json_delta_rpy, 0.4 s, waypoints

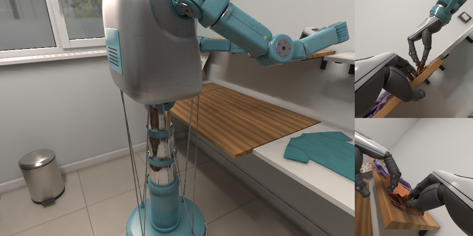R 636 -200 1189, 36 57 -74, 39 63 67, 0, tips 15 39 125, 21 53 126, 4 54 126. L 582 -147 1154, 70 -26 -66, -62 23 -75, 37, tips 15 -21 125, 21 -73 125, 3 -73 125. Base. Camera -379 -839 1328, 45 79 -41, 87 -50 -2

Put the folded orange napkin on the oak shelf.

{"right": {"position": {"x": -1.1, "y": -2.5, "z": -2.5}, "thumb": {"thumb_x": -0.1, "thumb_y": 5.7, "thumb_z": -1.1}, "index": {"index_x": -0.1, "index_y": -5.7, "index_z": -1.7}, "middle": {"middle_x": 0.0, "middle_y": -5.5, "middle_z": 0.0}}, "left": {"position": {"x": 0.3, "y": 0.6, "z": -2.3}, "rotation": {"roll": 0.1, "pitch": 0.3, "yaw": 0.1}, "grip": 0.36, "thumb": {"thumb_x": -0.1, "thumb_y": 0.3, "thumb_z": -0.5}, "index": {"index_x": 0.0, "index_y": 1.1, "index_z": -0.2}, "middle": {"middle_x": 1.0, "middle_y": 3.0, "middle_z": -1.0}}}
